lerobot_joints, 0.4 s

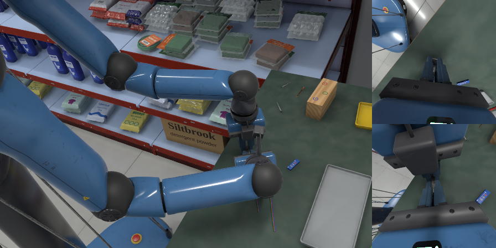R joints 8 10 77 53 -86 90, 524 -98 35, 15 78 -61, 98 -19 0, 9. L joints -32 30 62 0 -92 -69, 532 -60 28, 0 1 -100, 98 -19 0, 11. Torso joints 771. Camera 306 -690 810, 8 71 -70, 95 -27 -16
{"right_j1.pos": 7.8, "right_j2.pos": 10.0, "right_j3.pos": 77.1, "right_j4.pos": 52.6, "right_j5.pos": -85.8, "right_j6.pos": 89.6, "right_grip.pos": 9, "left_j1.pos": -31.5, "left_j2.pos": 29.6, "left_j3.pos": 62.4, "left_j4.pos": -0.4, "left_j5.pos": -92.3, "left_j6.pos": -69.1, "left_grip.pos": 12, "t1.pos": 770.8}

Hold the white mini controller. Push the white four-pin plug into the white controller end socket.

{"right_j1.pos": 8.0, "right_j2.pos": 10.0, "right_j3.pos": 77.4, "right_j4.pos": 52.1, "right_j5.pos": -86.2, "right_j6.pos": 89.7, "right_grip.pos": 0, "left_j1.pos": -31.6, "left_j2.pos": 29.6, "left_j3.pos": 62.3, "left_j4.pos": 0.0, "left_j5.pos": -92.1, "left_j6.pos": -69.0, "left_grip.pos": 0, "t1.pos": 770.8}
